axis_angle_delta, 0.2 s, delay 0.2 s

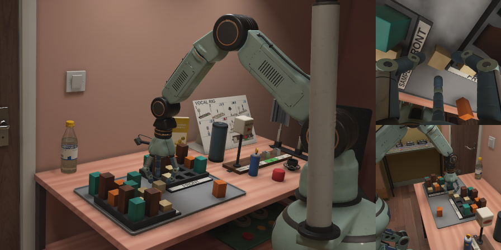R 499 4 60, 0 0 -100, -23 -97 0, 51, tips 0 -33 146, 29 17 147, -29 17 147. Base. Camera -327 1061 646, 55 -79 -28, -80 -59 11

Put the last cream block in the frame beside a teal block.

position: 0.0 0.0 -1.8; gripper: 4.1; thumb: 0.0 0.5 -0.1; index: -0.6 -0.3 -0.1; middle: 0.6 -0.3 -0.1
base: 0.0 0.0 0.0
